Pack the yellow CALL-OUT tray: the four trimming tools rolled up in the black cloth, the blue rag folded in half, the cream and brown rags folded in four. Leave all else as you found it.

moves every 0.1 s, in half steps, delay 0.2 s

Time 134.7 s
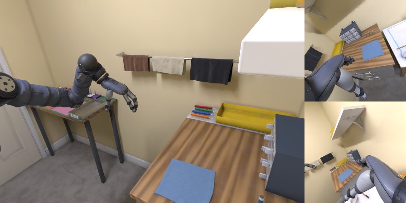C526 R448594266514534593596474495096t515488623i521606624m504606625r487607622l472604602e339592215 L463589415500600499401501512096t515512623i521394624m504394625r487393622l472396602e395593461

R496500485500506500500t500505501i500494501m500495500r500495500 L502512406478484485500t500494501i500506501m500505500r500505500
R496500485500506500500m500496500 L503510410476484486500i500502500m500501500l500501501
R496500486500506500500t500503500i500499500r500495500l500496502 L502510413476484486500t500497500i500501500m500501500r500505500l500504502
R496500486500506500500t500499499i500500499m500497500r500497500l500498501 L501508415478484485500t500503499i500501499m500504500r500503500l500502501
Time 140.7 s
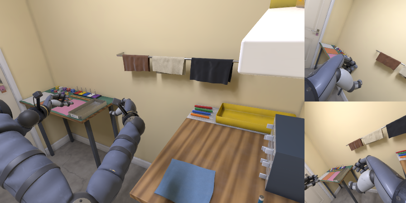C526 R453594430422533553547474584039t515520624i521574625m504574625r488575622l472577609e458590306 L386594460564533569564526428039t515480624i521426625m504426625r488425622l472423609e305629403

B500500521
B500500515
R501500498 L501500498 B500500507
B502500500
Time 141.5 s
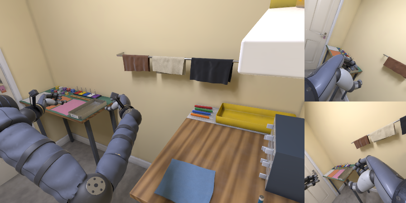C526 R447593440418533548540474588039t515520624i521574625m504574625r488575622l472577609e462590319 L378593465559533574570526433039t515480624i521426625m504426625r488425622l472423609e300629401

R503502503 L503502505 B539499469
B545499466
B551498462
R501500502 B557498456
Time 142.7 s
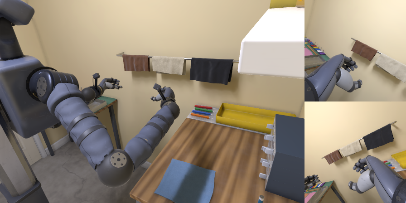C526 R504594457442533574570474566039t515520624i521574625m504574625r488575622l472577609e472590337 L450594506582533546539526412039t515480624i521426625m504426625r488425622l472423609e351629472

B564497452
B561497454
B557497457
B551498462
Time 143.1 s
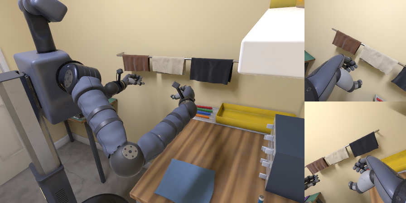C526 R529594457454533582580474555039t515520624i521574625m504574625r488575622l472577609e478590344 L482594514588533533525526407039t515480624i521426625m504426625r488425622l472423609e380629497

B545498467
B538498472
B531499477
B524499484
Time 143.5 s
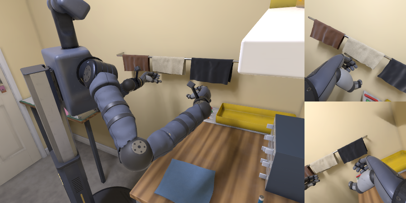C526 R547594455464533587585474545039t515520624i521574625m504574625r488575622l472577609e484590349 L508594517591533523514526404039t515480624i521426625m504426625r488425622l472423609e405629512

R496498501 L494498500 B516499489
B508499494
hold
hold
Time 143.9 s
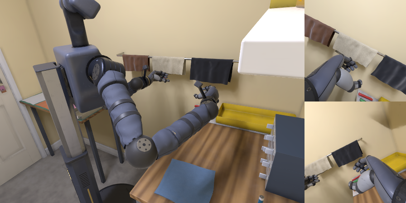C526 R555594454468533589587474541039t515520624i521574625m504574625r488575622l472577609e487590351 L518594518592534519510526404039t515480624i521426625m504426625r488425622l472423609e418629519

L498498499
hold
hold
hold
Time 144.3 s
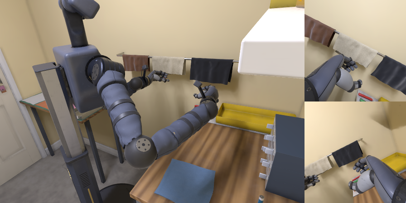C526 R554593454468533589587474541039t515520624i521574625m504574625r488575622l472577609e488590352 L517593518592533519510526404039t515480624i521426625m504426625r488425622l472423609e418629519

hold
R501500502 L500500500r500501500l500501500 B500500500
R518504512 L511506501499500498500e510494516
R537508523501502502500i500499500l500499500 L522510505497500497500e520488530
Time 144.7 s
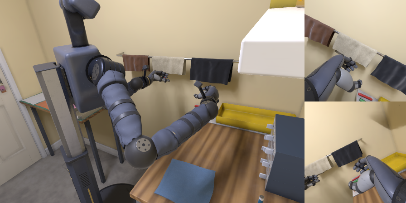C526 R555594454468533589587474541039t515520624i521574625m504574625r488575622l472577609e488590351 L518594518592533519510526404039t515480624i521426625m504426625r488425622l472423609e418629519

R547510531 L529514509497500495500e518490522
R547510531501502502500r500499500 L527514509
R544508528502502501500 L524514506499500496500i500501500
R542508528t501501500 L524512504497500495500i500501500
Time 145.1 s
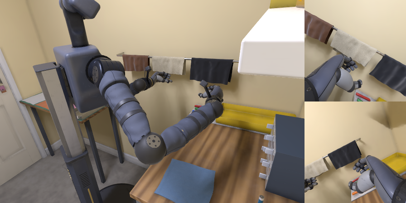C526 R563595459468532589588475540039t515520624i521574625m504574625r488575622l472576609e494591355 L523596519593531518511524404039t515480624i521426625m504426625r488426622l472423609e421627523

R544510528501502502500m500499500 L524512504497500495500t500495500i500502500m500502500e516490514
R547512529501502502500 L526512506497500495500t500501500i500499500m500501500e524484527
R545512530501502502500 L527514509498498494500t500501500i500500501e519486518
R545510530t500501500m500501500r500499500l500499500 L527514507499500496500t500501500i500501500r500501500l500501500e514492505
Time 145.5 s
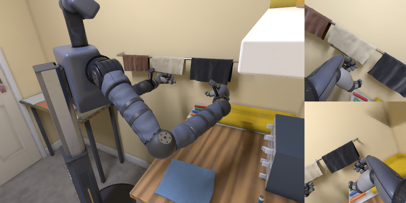C526 R573597465468531590589476539038t515520624i521573625m504573625r488574622l472576609e503594364 L528598520594528518512522403036t515478624i521427625m504427625r488426622l472424609e424626524

R544508528502502501500i500499500m500500501 L524512504497500497500i500501500e513494501
R542508528i500499500m500501500 L524512504497500495500t500500501i500501499e517490510
R542510528501504502500m500499500 L526512506497500495500t500499500e522482521
R545510530 L527514507497500497500r500501500l500501500e524480523
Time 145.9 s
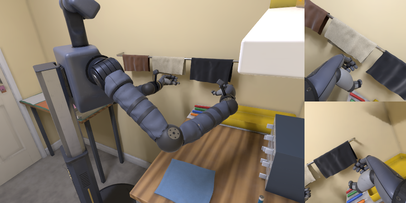C526 R583600472468529590589476539037t515521624i521573625m504574625r488573622l472575609e510597374 L534601521595524518513520403037t515479624i521427625m504427625r488426622l472424609e428623526

R545510530 L525514508497500497500m500501500e520484513
R545510530502502501500 L524512506498500494500e520484511
R544508528 L526510504498500494500e525480516
R544508528501502502500r500499500l500499500 L526512506497500497500i500499500e527478518
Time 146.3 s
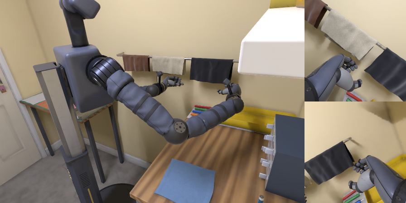C526 R593602479469528591590477537037t515521624i521573625m504573625r488573622l472575609e516599385 L540604523596521518514517403036t515478624i521428625m504427625r488427622l472425609e432620530

R545510530t500505499i500498500m500499500 L526514506497500497500t500496499i500501500m500501499e527476516
R542510528500502500500t500501500i501500500m500501500 L524512506497500497500t499500500m500501500e524476512
R525506516i500499500m500499500 L514506505t500496500m500501500e514486507
R507500504500502500500 L502502501499500498500t500502501m500499501e505494503
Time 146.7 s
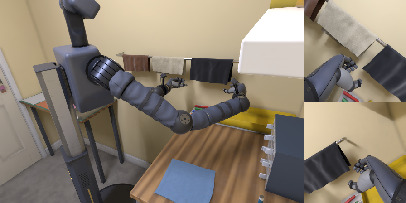C526 R602604485469527591590478537034t515523624i521572625m504572625r488572622l472575609e522598398 L546607524597518518515515402033t515477624i521428625m504429625r488427622l472425609e438615534

R498498499 Lm500499500
hold
Ri500501500 Lt500501500
L500500500
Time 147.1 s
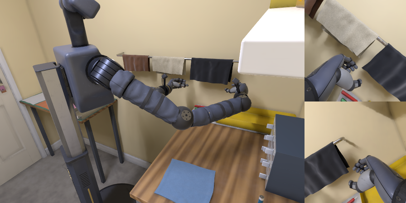C526 R604604486470526592591478536034t515522624i521571625m504572625r488572622l472575609e524597403 L547608524597517518515514402034t515478625i521429625m504428625r488427622l472425609e440613535

R500502508 L505500505
R501502518 L512498513
R501504527 L515496519
R501506529 L518498522
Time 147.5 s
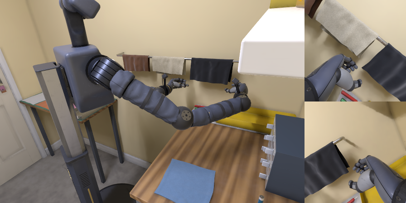C526 R605605488470526592591478536035t515522624i521572625m504572625r488572622l472575609e524597403 L548608525597517518515514402035t515478624i521429625m504428625r488427622l472425609e440613535

R501506529 L520498522
R501504529 L520498520e514484513
R500504525 L518498512e518480514
R499498519 L516496500e520480505
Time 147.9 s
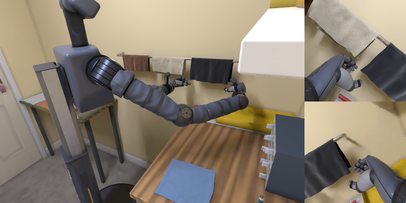C526 R605606494470526592591478536035t515522624i521572625m504572625r488572622l472575609e525597408 L552607530597517518515514402035t515478624i521429625m504428625r488427622l472425609e442611536

R496496516 L518494489e522482496
R494496516 L517494487e521482494
R493496512 L513492488e517482495
R490494509 L505490488e514484498
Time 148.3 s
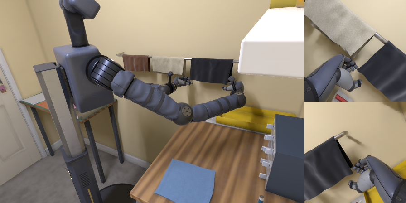C526 R604606498470526592591478536035t515522624i521572625m504572625r488572622l472575609e526597411 L556606529597517518515514402035t515478624i521429625m504428625r488427622l472425609e446607537

R485494506 L501490487e511488501
R485492504 L498490486e511488501
R485490500 L498490484503500505500e514484505
R486488493 L498484486507500513500e518474512
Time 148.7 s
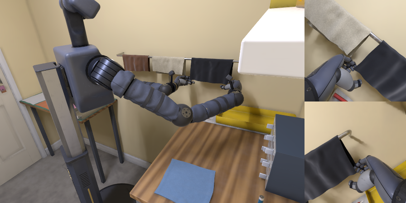C526 R602605500470527592591478536035t515522624i521572625m504572625r488572622l472575609e525598410 L558604527597517518515514402035t515478624i521429625m504428625r488427622l472425609e449603536

R487486491 L499482488508500516500e521466515
R487484491 L497482490511500518500e518468512
R490488492 L498486492508500514500e512480505
hold
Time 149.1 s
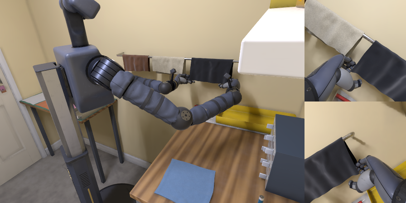C526 R599602499470527592591478536035t515522624i521572625m504572625r488572622l472575609e524599406 L557601524595525519514521403035t515478624i521429625m504428625r488427622l472425609e453598538

hold
hold
hold
hold
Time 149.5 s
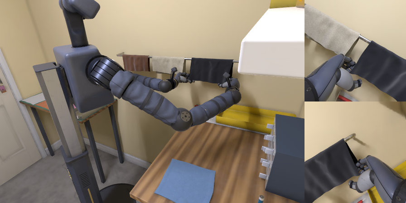C526 R598601498470527592591478536035t515522624i521572625m504572625r488572622l472575609e523599403 L557600523594529520513524404035t515478624i521429625m504428625r488427622l472425609e454596539

hold
Rt500502500i500498500m500498500r500498500l500497500 Lt500497500i500501501m500502500r500502500l500503500
R501498502t500505499m500499500r500495500l500494500 L499498502t500495499i500501500m500501500r500505500l500506500
Rt501518496i500491498m500496499r500495500 Lt501482496i500508499m500504499r500505500
R502498501t500504500i500495500m500496500r500495500l500495500 L499498502t500496500i500505500m500505500r500505500l500505500
Rt500500501r500496500l500496500 L499498502t500500501r500505500l501504500
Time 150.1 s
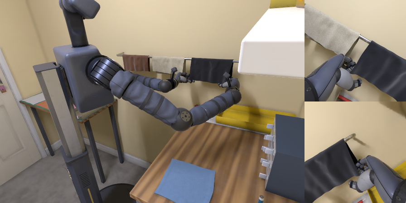C526 R598601498470526592591478536031t515524624i521571625m504570625r488570622l472572609e523598404 L557600523594529520513524404032t515476624i521429625m504429625r488430622l472428609e454596539

R500496500t499497502i500498501m500497501r500495500l500495500 L501498502t499502502i500503501m500504501r500505500l501505500
R501496502t500501501i500496501m500496501r500495500l501496500 L501498502t500498501i500505500m500504500r500505500l500504500
R502498501t500503500i500495500m500495500r500495500l501495500 L499496502t500496500i500506500m500505500r500505500l500505500
R502498501t500504500i500494500m500494500r500496500l500496500 Lt500495500i500506500m500505500r500505500l500504500
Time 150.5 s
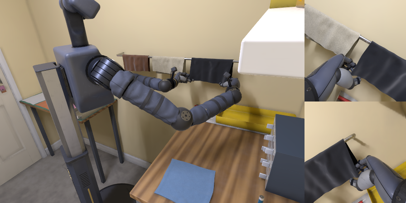C526 R599600498470526592591478536021t515530624i521565625m504566625r488564622l472565609e524598404 L557600524594529520513524404021t515470624i521435626m504434625r488436622l473434609e454596540

Rt500505500i500493500m500494500r500495500l500495500 L499498502t500495500i500505500m500505500r500505500l500505500
R501498502i500494500m500495500r500495500l500495500 L501498502t500496500i500506500m500505500r500505500l500505500
Rt500504500i500493500m500494500r500495500l500495500 L501498502t500495500i500506500m500505500r500505500l500505500
Rt500505500i500493499m500494500r500495500l500495500 Lt500495500i500506500m500505500r500505500l500505500
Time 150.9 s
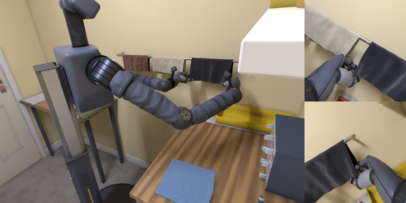C526 R599600498470526592591478536010t515534624i521558626m504559626r488558622l472560609e524598405 L557600524594529520513524404008t515465625i521442626m504440625r488442622l472440609e454595540

R500500500i500493499m500494500r500495500l500495500 Lt500495500i500507499m500505500r500505500l500505500
Rt500505500i500495499m500494500r500495500l500495500 Lt500494500i500506498m500505500r500505500l500505500
Rt500507500m500494500r500495500l500496500 Lt500493499m500505500r500504500l500504500
Rt500508499 Lt500494499i500504499
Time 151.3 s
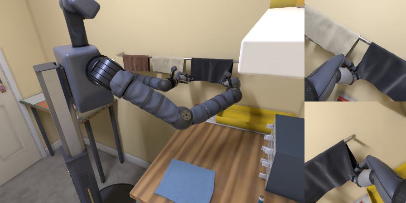C526 R599600499470526592591478536000t515538625i521552626m504552626r488552622l472553609e524598405 L557599524594529520513524404000t515461625i521448626m504447626r488449622l472447609e454595540

Rt501514495i499491497m500496497 Lt502480492i498512496m500505497
Rt503529486i498483492m501491494 Lt504465483i497520491m501509494
Rt505541476i496475488m501487492 Lt506457475i497525487m501511493
Rt506542476 Lt506459476
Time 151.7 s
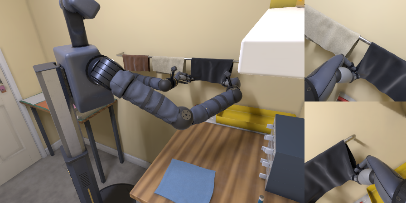C526 R599600499470526592591478536000t515540626i522551626m504549627r488547622l472549609e524598405 L557599524594529520513524404000t515459626i521448626m504450626r488453622l472451609e454595540

Ri498475487
Lt507463477
hold
hold
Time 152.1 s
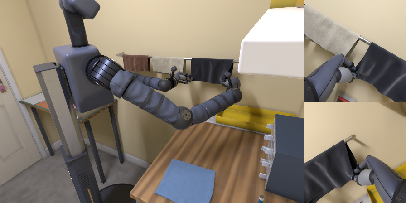C526 R599600499470526592591478536000t515541625i522550625m505548626r488547622l472549609e524598405 L557599524594529520513524404000t513455624i522447626m503449625r488453622l472451609e454595540

hold
hold
hold
R493488487493500506500 L490490486493500504500e505488505
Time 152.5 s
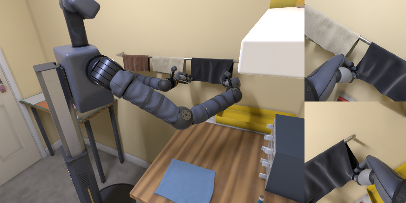C526 R599600499470526592591478536000t515541625i522550626m505548626r488547622l472549609e524598405 L557599524594529520513524404000t513455624i522447626m503449625r488453622l472451609e454595540

R485478475484500510500 L480482472484500510500e512478507
R483474467480500511500 L477476467480500511500e511482501
R481474466480500511500 L477476467480500511500e512482499
R483474467480500511500 L480478470481500513500t507463478e515474500
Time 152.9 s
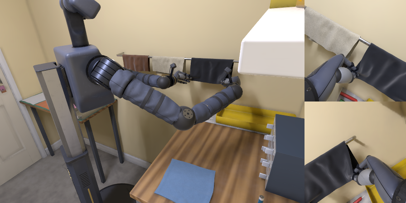C526 R598597495469532590592485537000t515541625i522550626m505548626r488547622l472549609e525594399 L554597520592534517512517402000t513454624i522447626m503449625r488453622l472451609e455593541

R484478471480498511500 L481478474481500513500e517470502
R484478471480498511500 L481476474480500511500e517468502
R484478469480500511500 L480478472480500511500e516468500
R483476467480500511500 L480478470480500511500e516468498
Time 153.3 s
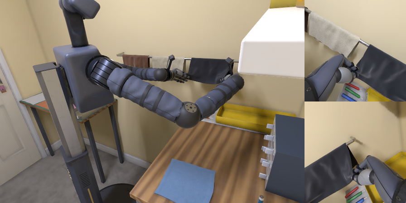C526 R594592488466542584592499538000t515541625i522550626m505548626r488547622l472549609e527584388 L550593514589545511511503401000t513454624i522447626m503449625r488453622l472451609e458588541

R484478469480500511500 L480478472482500511500e515470496
R489486482487500507500 L488486485489500507500e510482497
L497496495495500503500
hold
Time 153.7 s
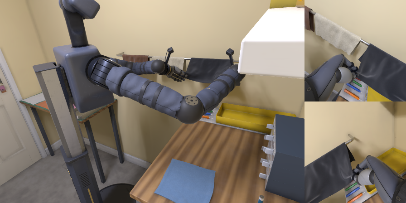C526 R590588481462551578592512537000t515542625i522550626m505548626r488547622l472549609e527575381 L545588507585553505511491401000t513454624i522447626m503449625r488453622l472451609e462581541

hold
R500500500
hold
hold
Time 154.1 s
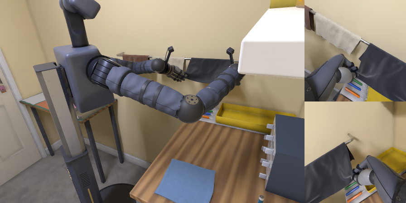C526 R590588481462551577592513537000t515542625i522550626m505548626r488547622l472549609e527575381 L545588507584553504511489401000t513454624i522447626m503449625r488453622l472451609e462581541

hold
R499500498 L500500500
R491496480498506501500 L496496491500506500500e502486508
R479490460498512501500 L492490477498512501500e504472514
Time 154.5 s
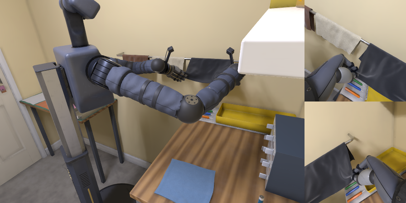C526 R590588481462551577592512537000t515542625i522550626m505548626r488547622l472549609e527575381 L545588507584553504511489401000t513454624i522447626m503449625r488453622l472451609e462581541

R472488449498514501500 L489488472498514501500e505466513
R472488447499512502500 L489488472499514502500e505466513
R472490449499512502500 L489490474499514502500e507464511
R475492453499512502500 L491492475499514502500e506470507
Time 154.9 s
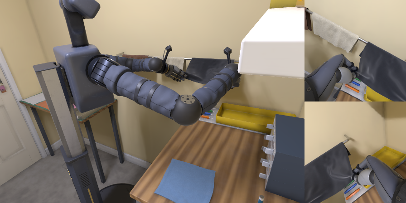C526 R586586472468552579595513529000t515542625i522550626m505548626r488547622l472549609e523570371 L544586502584554496503489401000t513454624i522447626m503449625r488453622l472451609e463576543

R476492455499514502500 L493492475499512502500e503478505
R473490453498514501500 L493490473496514501500
R471488452498512501500 L490488471498514501500
R471488454499512502500 L490488471499514502500
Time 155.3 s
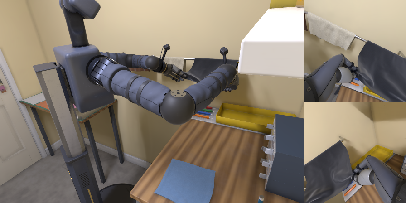C526 R581585462476552582597515519000t515542625i522550626m505548626r488547622l472549609e515561359 L542585496583555487493487401000t513454624i522447626m503449625r488453622l472451609e464569545

R472490456499512502500 L492490471499514502500e504480501
R474492455499514502500 L495492472498514501500e504466507
R474494455499516502500 L498492478498516501500e502476506
R474494457498518501500e454440481 L501494481499518502500e497490511
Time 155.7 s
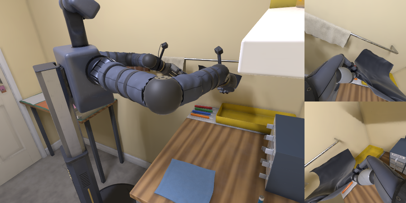C526 R575582451484553583598516509000t515541625i522550626m505547626r488547622l472549609e506547351 L540582489580555478483486402000t513454624i522447626m503449625r488453622l472451609e464567545

R472496458498518501500e456438489 L502496483499520502500
R471496460499520502500e455434493 L502496483498520501500
R471496462499520502500 L504496482500520500500
R470496462499518502500 L506496482501520502500
